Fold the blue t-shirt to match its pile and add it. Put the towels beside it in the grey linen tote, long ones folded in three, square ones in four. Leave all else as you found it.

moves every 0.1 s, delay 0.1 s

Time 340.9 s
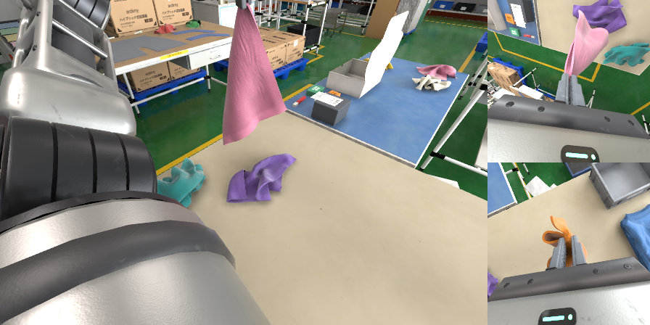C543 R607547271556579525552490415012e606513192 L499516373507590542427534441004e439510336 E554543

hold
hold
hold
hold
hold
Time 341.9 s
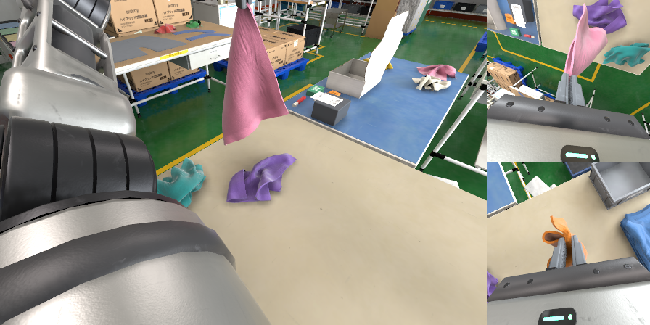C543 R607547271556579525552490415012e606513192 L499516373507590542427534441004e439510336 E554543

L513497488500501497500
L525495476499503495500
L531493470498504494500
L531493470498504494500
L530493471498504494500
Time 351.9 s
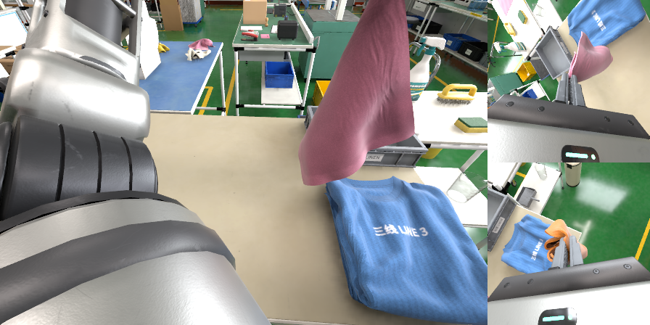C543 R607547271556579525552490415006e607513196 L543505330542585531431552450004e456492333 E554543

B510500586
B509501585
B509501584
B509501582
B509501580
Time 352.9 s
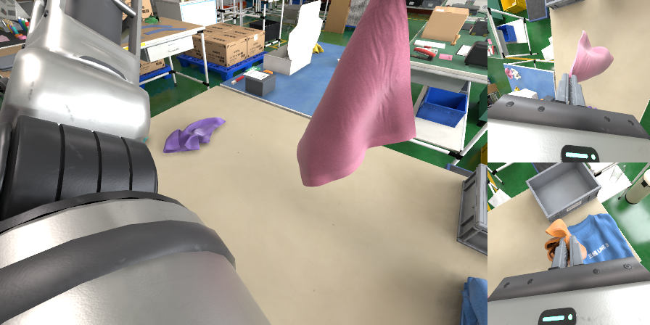C543 R607547271556579525552490415006e606513195 L543505330542585531431552450004e457492334 E554543

B506500552
R500500499 B505501545
L501500499 B504501539
B504500532
B503500525
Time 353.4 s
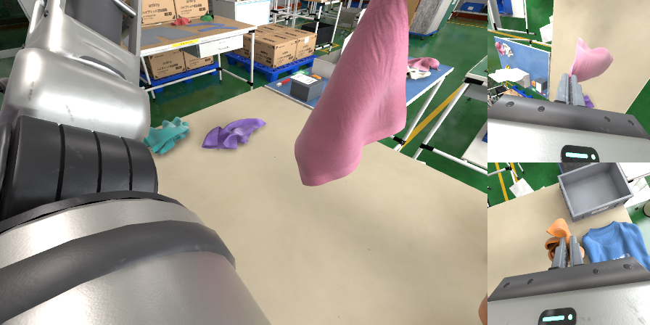C543 R607547271556579525552490415006e606513193 L543505329542585531431552450004e459492334 E554543

R501500499 B502500518
L501500500 B501500510
R500499499 B503500504
B511500500
B521500500
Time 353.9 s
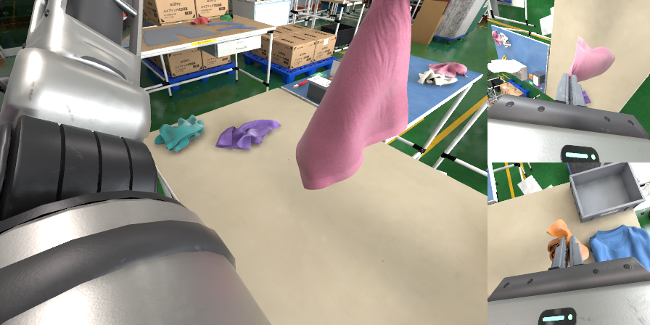C543 R607547271556579525552490415006e607513192 L544505329542585531431552450004e461492335 E554543

B522500500
B513500500
hold
hold
hold
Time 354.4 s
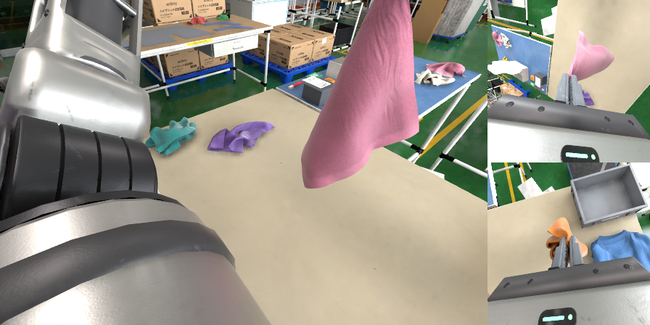C543 R607547271556579525552490415006e606513192 L544505330542585531431552450004e460492334 E554543

R501501501
hold
hold
hold
hold
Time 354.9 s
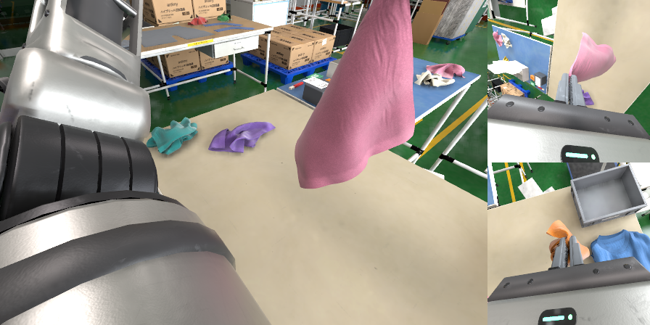C543 R607547271556579525552490415006e606513192 L544506329542585531431552450004e460492334 E554543

hold
E490499
E469499
E438498
E405498
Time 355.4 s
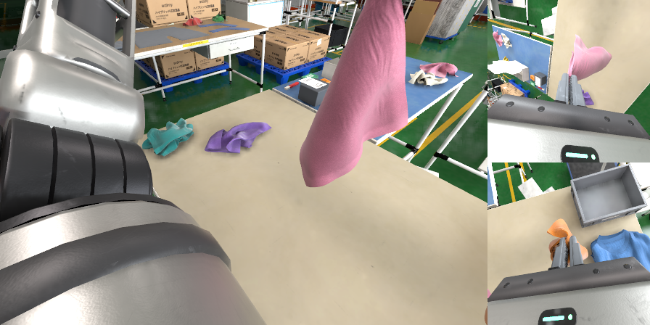C543 R604547278554579529558490419006e608513199 L537506332540585533434552446004e453492331 E551543

E377497
E356497
E345497
E345497
E355497
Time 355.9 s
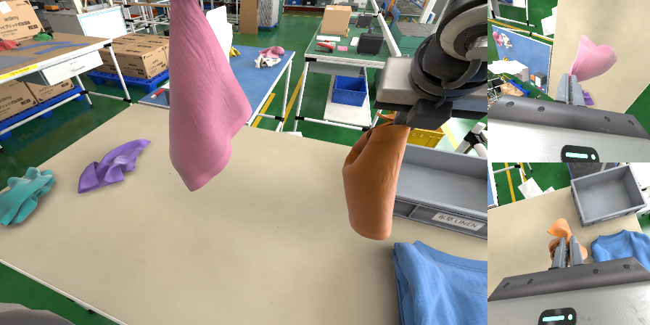C542 R546547332523579557596490474006e599514273 L459506331510585551484552416004e395492277 E511542

E375497
E403498
E438498
hold
hold
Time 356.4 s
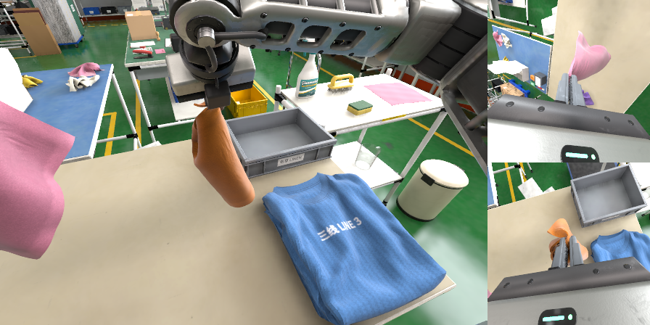C541 R480548339489579560595490530006e556514319 L407506292480585548531552421004e383492212 E479541

hold
hold
hold
hold
hold
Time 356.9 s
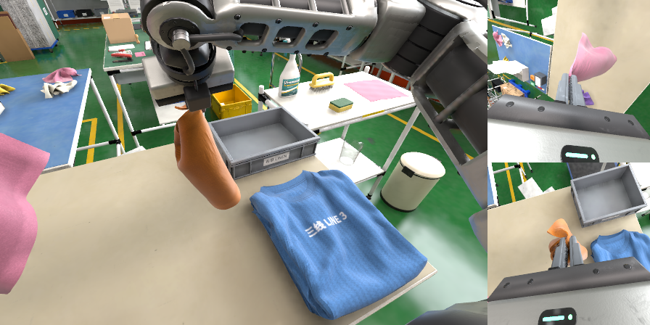C541 R477548339488579560594490533006e554514320 L406506290479585548533552421004e383492209 E477541

hold
hold
hold
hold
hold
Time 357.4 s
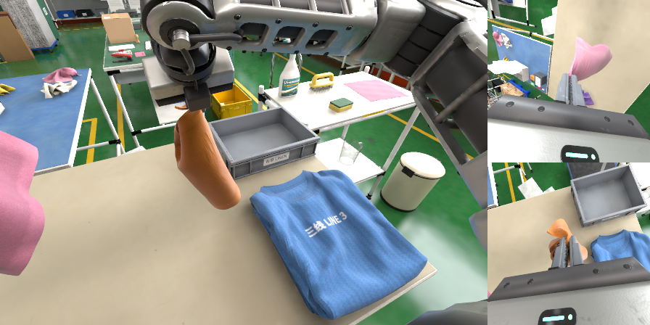C541 R477548339488579560594490533006e554514320 L406506290479585548533552421004e383492209 E477541

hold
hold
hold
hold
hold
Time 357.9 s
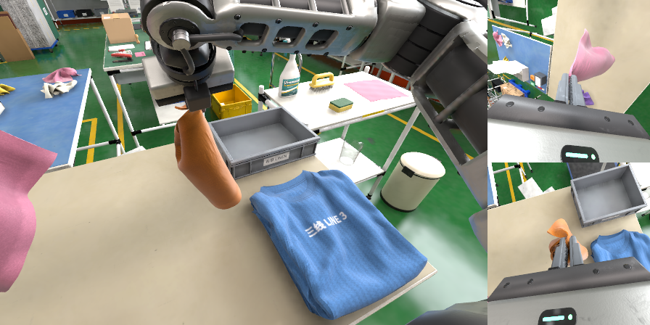C541 R477548339488579560594490533006e554514320 L406506290479585548533552421004e383492209 E477541

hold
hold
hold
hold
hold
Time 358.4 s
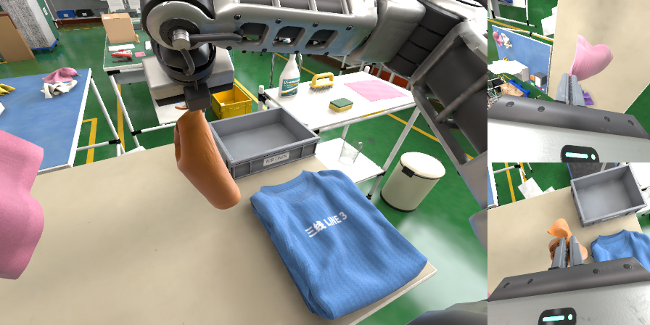C541 R477548339488579560594490533006e554514320 L406506290479585548533552421004e383492209 E477541

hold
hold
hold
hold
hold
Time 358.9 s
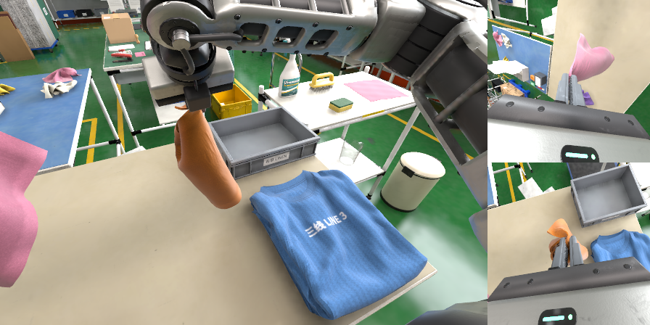C541 R477548339488579560594490533006e554514320 L406506290479585548533552421004e383492209 E477541

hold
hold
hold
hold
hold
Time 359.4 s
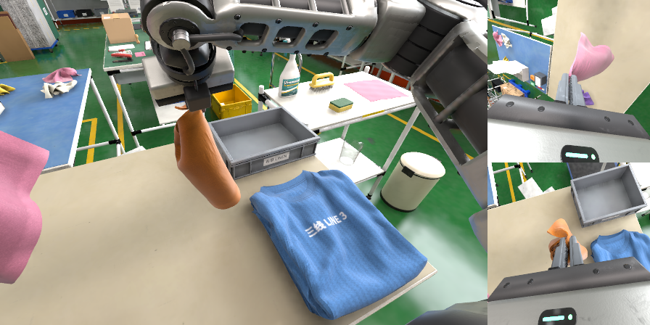C541 R477548339488579560594490533006e554514320 L406506290479585548533552421004e383492209 E477541

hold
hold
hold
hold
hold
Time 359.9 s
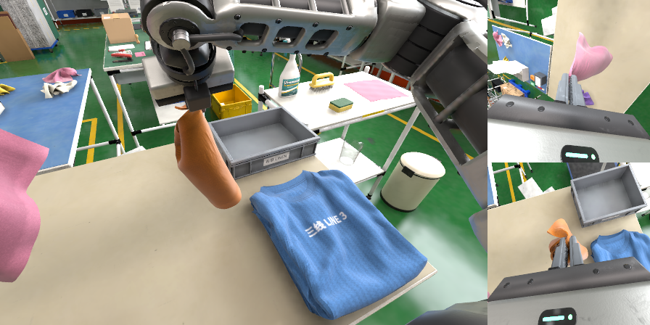C541 R477548339488579560594490533006e554514320 L406506290479585548533552421004e383492209 E477541

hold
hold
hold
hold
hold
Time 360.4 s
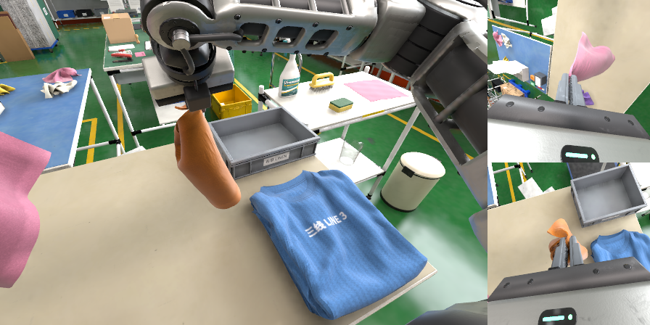C541 R477548339488579560594490533006e554514320 L406506290479585548533552421004e383492209 E477541

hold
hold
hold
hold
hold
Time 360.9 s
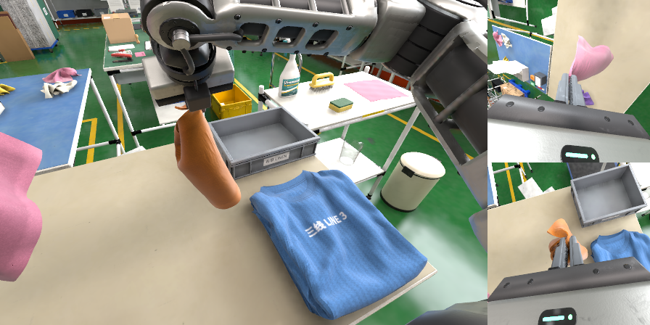C541 R477548339488579560594490533006e554514320 L406506290479585548533552421004e383492209 E477541

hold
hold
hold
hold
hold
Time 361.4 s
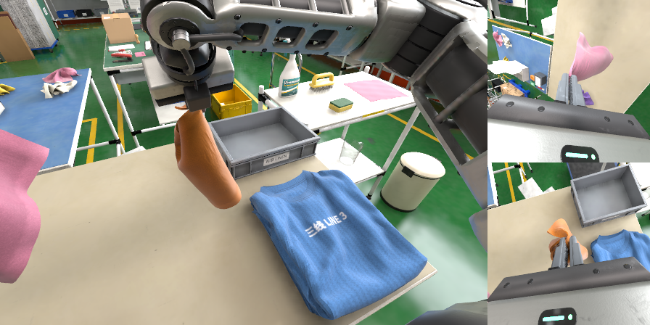C541 R477548339488579560594490533006e554514320 L406506290479585548533552421004e383492209 E477541

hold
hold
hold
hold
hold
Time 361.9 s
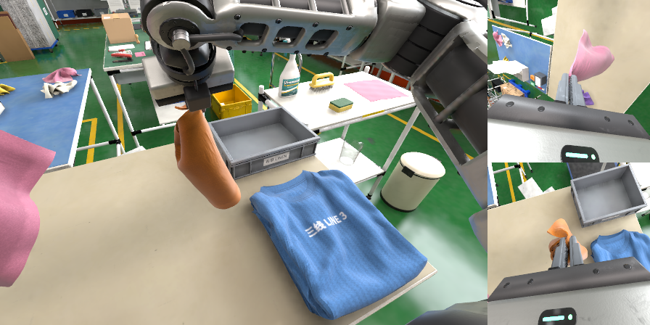C541 R477548339488579560594490533006e554514320 L406506290479585548533552421004e383492209 E477541

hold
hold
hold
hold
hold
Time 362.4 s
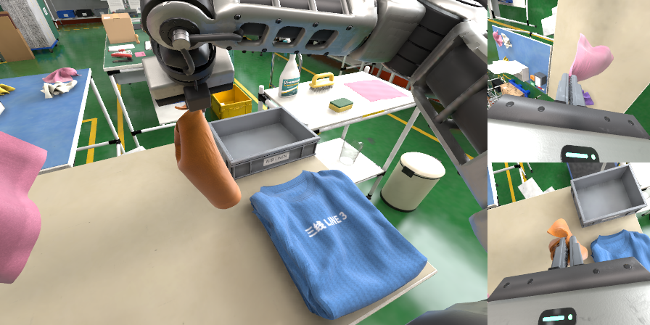C541 R477548339488579560594490533006e554514320 L406506290479585548533552421004e383492209 E477541

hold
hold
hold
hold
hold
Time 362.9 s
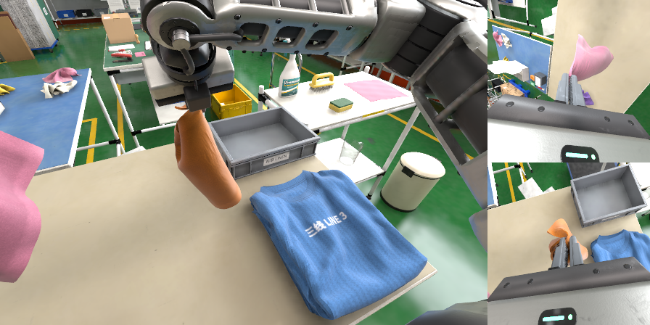C541 R477548339488579560594490533006e554514320 L406506290479585548533552421004e383492209 E477541

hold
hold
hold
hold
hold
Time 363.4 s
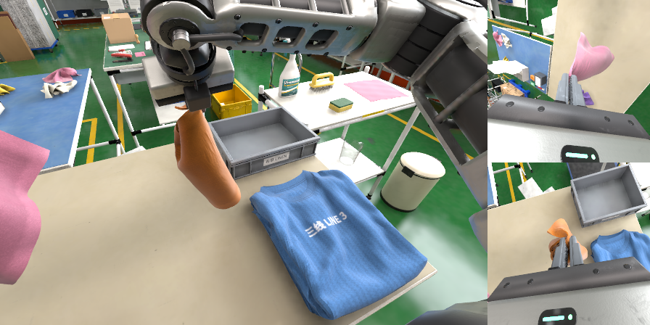C541 R477548339488579560594490533006e554514320 L406506290479585548533552421004e383492209 E477541

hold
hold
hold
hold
R500501493500493500500
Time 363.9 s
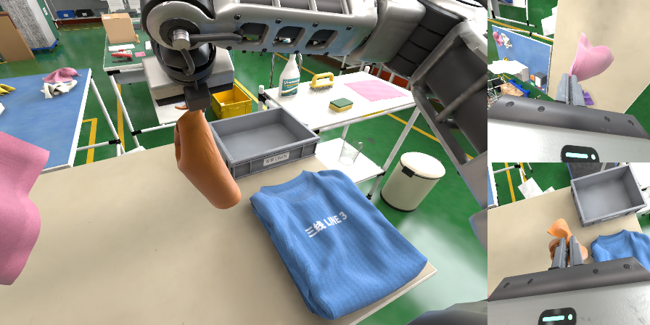C541 R477548339488579560594490533006e554514320 L406506290479585548533552421004e383492209 E477541

R501502487500486500500
R501503484500483500500
R501503484500482500500
R500503484500482500500
R501503485500483500500
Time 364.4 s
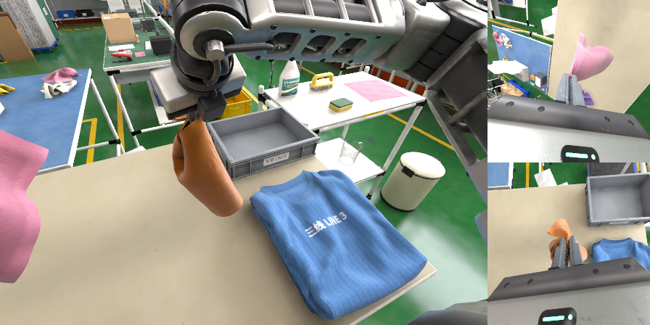C541 R477549331471579554581490558006e562517320 L406506290479585548533552421004e383492209 E477541

R501503485499483500500
R500503484499482500500
R500504484500482500500
R501504484500483500500
R501503484500483500500
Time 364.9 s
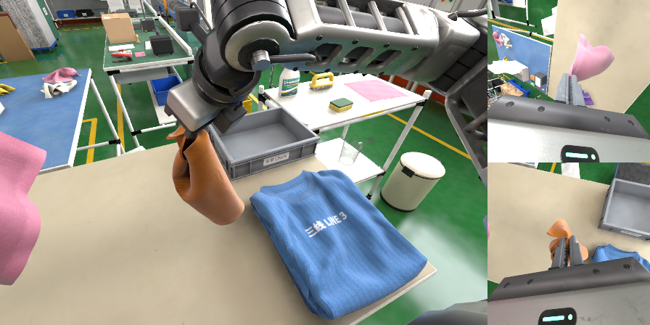C541 R478551323456579543559490580006e571520318 L406506290479585548533552421004e383492209 E477541

R500503484500483500500
R500503485500483500500
R500503485499483500500e513504496
R501504483499482500500e514502495
R501505482498482500500e512506496
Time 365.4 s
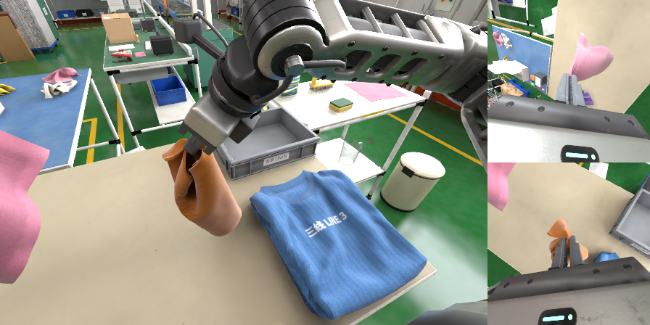C541 R478553314445579526531490594006e577523316 L406507290479585548533552421004e383493209 E477541

R501506481497482500500e509506496
R501506481497483500500e507507497
R500506481498483500500e505506498
R500506481498482500500
R501506481497482500500
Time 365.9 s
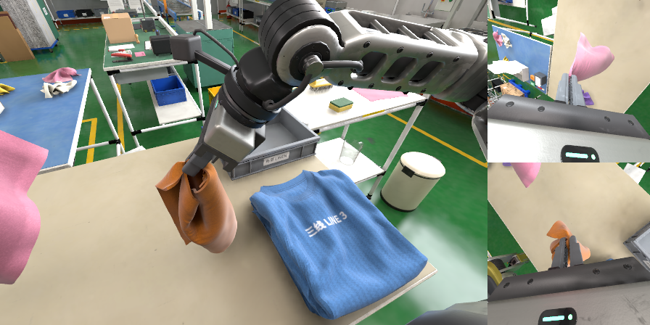C541 R478556304440580505500494600006e581525315 L406506290479585548533552421004e383492209 E477541

R501505481497482500500
R501505481498482500500
R501506481497482500500
R501506481497483500500
R500505483498484500500
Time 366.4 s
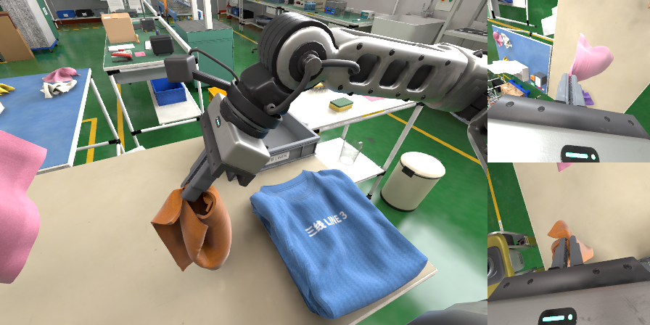C541 R479559294442580482468499595006e581530315 L406506290479585548533552421004e383492209 E477541

R500503489499489500500
hold
hold
hold
hold
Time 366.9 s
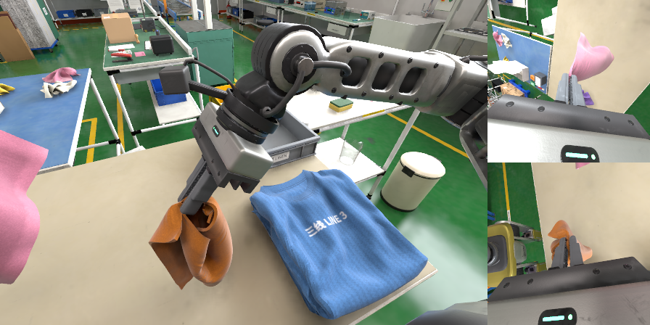C541 R479559292444579476460500592006e579531316 L406506290479585548533552421004e383492209 E477541

hold
E504503
E522515
E548532
E566544
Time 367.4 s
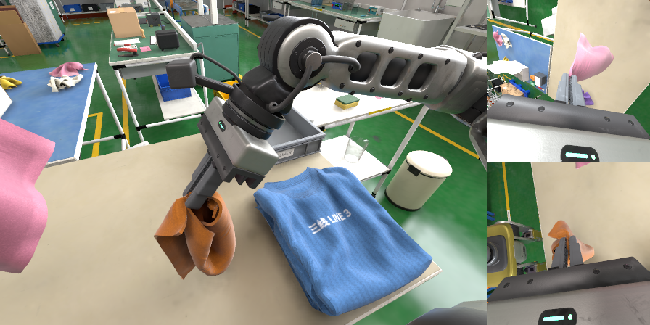C544 R484558294443579480467500594006e586529310 L411505297483585549527552419004e382491219 E481544

E564542
E543528
hold
hold
hold
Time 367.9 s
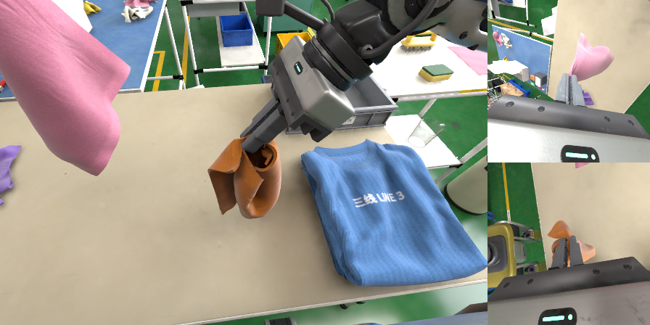C553 R500554297440579493488500599006e603526291 L429501317494585552509552415004e384487247 E494553

hold
hold
hold
hold
hold
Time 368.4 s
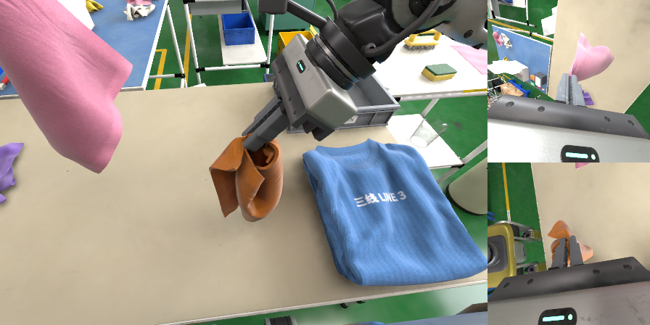C553 R500554297440579493489500599006e603526291 L430501317494585552509552415004e384487247 E494553

hold
hold
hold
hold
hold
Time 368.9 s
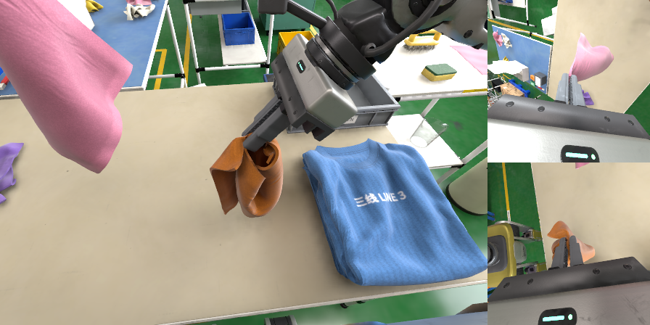C553 R500554297440579493489500599006e603526291 L430501317494585552509552415004e384487247 E494553

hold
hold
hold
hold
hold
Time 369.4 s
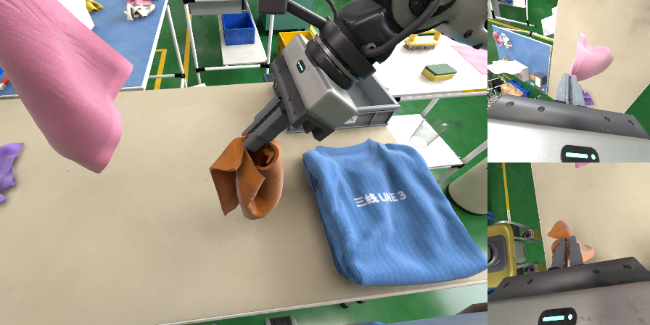C553 R500554297440579493489500599006e603526291 L430501317494585552509552415004e384487247 E494553

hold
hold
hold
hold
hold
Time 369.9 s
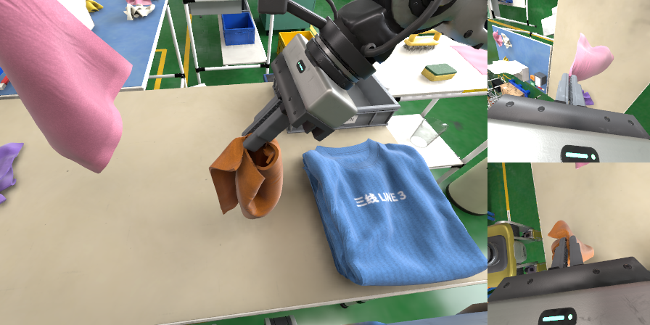C553 R500554297440579493489500599006e603526291 L430501317494585552509552415004e384487247 E494553

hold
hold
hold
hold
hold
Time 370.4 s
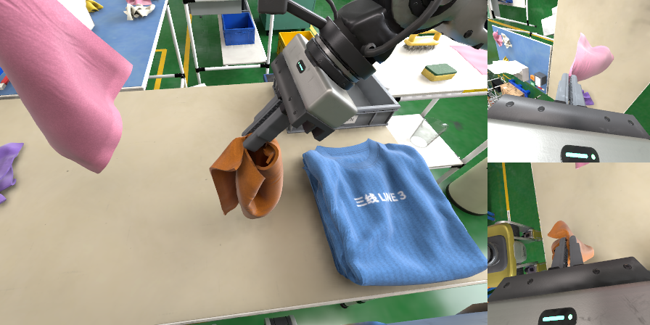C553 R500554297440579493489500599006e603526291 L430501317494585552509552415004e384487247 E494553

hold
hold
R500511503498500499500
R499522507497500499500
R499527509497499500500
R499526509497499500500
